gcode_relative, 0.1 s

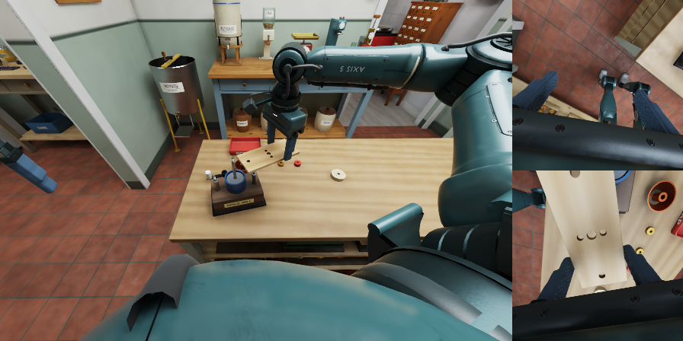R 432 -239 231, 1 1 -100, 99 12 1, 71. L 421 292 300, 0 0 -100, 0 -100 0, 110. Base. Head -23 46. Camera 104 -31 532, 64 -27 -72, -39 -92 0

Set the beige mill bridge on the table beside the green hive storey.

T1 G91 G1 X-7.9 Y-19.4 Z-10.1 A0.0 B0.0 C2.3 S60.7
